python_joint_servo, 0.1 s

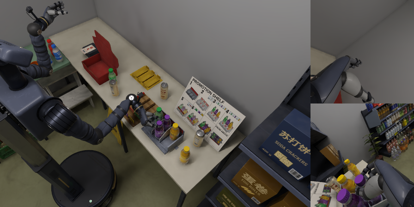R joints 15 -1 2 89 -74 -101 154, 479 -445 162, 45 -79 -42, -87 -50 1, 21, tips 15 22 124, 16 72 126, 7 45 63, -10 43 56, -22 41 51. L joints 41 24 9 134 8 -85 103, 546 331 606, 92 -40 5, -40 -92 -1, 96, tips 15 12 123, 21 -106 124, 4 -106 125, -13 -107 122, -28 -104 102. Torso joints 821. Base. Camera -70 -867 1272, 47 38 -80, 62 -78 -1
right.servo_j([0.255, -0.010, 0.038, 1.545, -1.288, -1.770, 2.692])
right.gripper.move(0.021)
right.move_thumb(0.015, 0.022, 0.124)
right.move_index(0.016, 0.072, 0.126)
right.move_middle(0.007, 0.045, 0.063)
right.move_ring(-0.010, 0.043, 0.056)
right.move_little(-0.022, 0.041, 0.051)
left.servo_j([0.709, 0.416, 0.155, 2.345, 0.148, -1.483, 1.795])
left.gripper.move(0.096)
left.move_thumb(0.015, 0.012, 0.123)
left.move_index(0.021, -0.106, 0.124)
left.move_middle(0.004, -0.106, 0.125)
left.move_ring(-0.013, -0.107, 0.122)
left.move_little(-0.028, -0.104, 0.102)
torso.move(0.821)
base.move(0.000, 0.000, 0.000)

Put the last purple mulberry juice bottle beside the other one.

right.servo_j([0.255, -0.010, 0.038, 1.545, -1.288, -1.769, 2.693])
right.gripper.move(0.027)
right.move_thumb(0.015, 0.018, 0.124)
right.move_index(0.016, 0.077, 0.126)
right.move_middle(0.007, 0.045, 0.069)
right.move_ring(-0.010, 0.042, 0.060)
right.move_little(-0.022, 0.040, 0.054)
